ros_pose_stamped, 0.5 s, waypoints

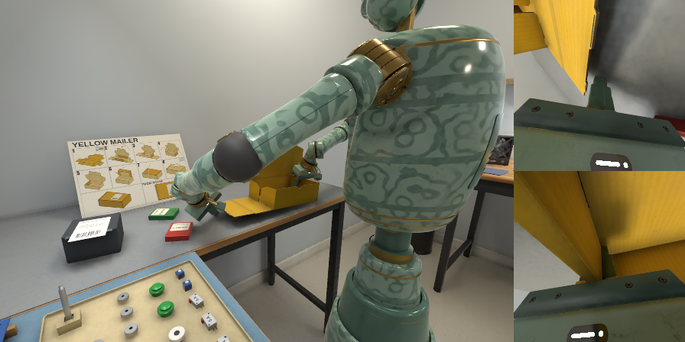R 418 -115 22, 44 0 -90, 22 97 11, 9. L 506 284 23, 27 -67 -69, 18 74 -65, 0. Base. Camera -108 780 374, 62 -74 -25, -77 -64 -1
right_pose: {position: {x: 0.4185, y: -0.1147, z: 0.0224}, orientation: {x: 0.123, y: 0.967, z: 0.028, w: 0.222}}
right_gripper: {position: 0.0089}
left_pose: {position: {x: 0.5058, y: 0.2840, z: 0.0233}, orientation: {x: 0.035, y: 0.919, z: -0.359, w: 0.162}}
left_gripper: {position: 0.0000}
base: {forward: 0.0000, left: 0.0000, turn_left: 0.000}

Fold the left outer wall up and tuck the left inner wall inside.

right_pose: {position: {x: 0.4193, y: -0.1148, z: 0.0187}, orientation: {x: 0.125, y: 0.962, z: 0.028, w: 0.241}}
right_gripper: {position: 0.0003}
left_pose: {position: {x: 0.5029, y: 0.2746, z: 0.0493}, orientation: {x: 0.035, y: 0.919, z: -0.358, w: 0.162}}
